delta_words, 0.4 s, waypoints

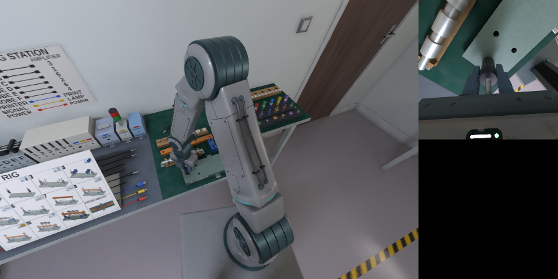R -108 701 382, 0 100 0, 91 0 -40, 26. Base. Head -9 52. Camera 772, 0 78 62, 100 0 0

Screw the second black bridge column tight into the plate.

R right 1 cw 56 close 26 B500500499 E501500
